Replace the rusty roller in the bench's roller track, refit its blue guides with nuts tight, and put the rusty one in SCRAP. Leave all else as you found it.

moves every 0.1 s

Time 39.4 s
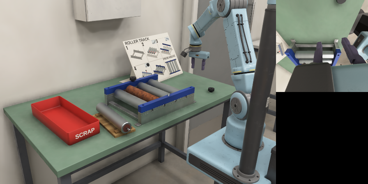C522 R576610609500600500576500435048e598520539

R445501493500538500500
R443501493501540501500
R443500493501541501500
R442500494500541501500e469510501
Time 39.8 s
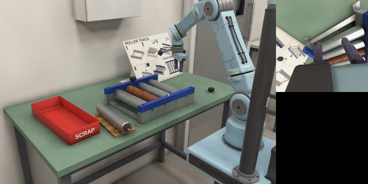C522 R551610606500600500525500403048e584523538

R440500494501542500500e467513500
R439500493501543500500e463515498
R437500492501544501500
R438500493501543501500
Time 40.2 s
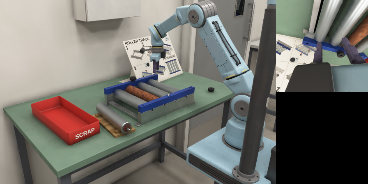C522 R524610603500600500462500408048e568530538

R440501493500542501500
R443503494500540501500
R453506495501533500500
R465510496501524500500
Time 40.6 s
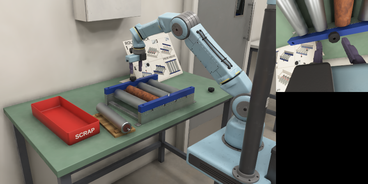C522 R501612600501600500420500440048e551540536

R482515499501514501500
R494520500
R499521500500501500500
R500518500
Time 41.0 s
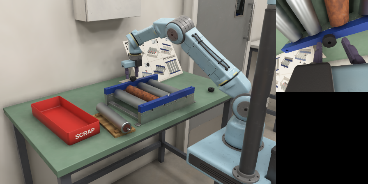C522 R498620599501600500415500448048e546545537

R501511501
hold
hold
hold
R499501499500500500460
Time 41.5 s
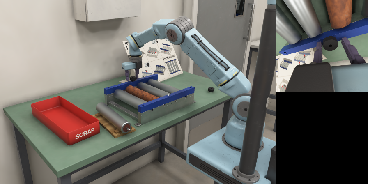C522 R498622600500600500415500447048e546546537

R498502498500500500460
R498502499500500500460
R499501500500496500463
R497501502500476500500
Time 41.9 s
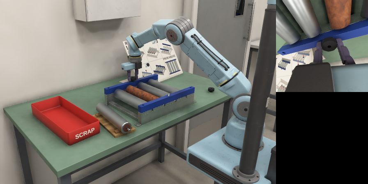C522 R498623599500600500419500442035e546546537

R495501505500455500500
R493501505499445500500
R492501504499442499500
R491501501500442499500
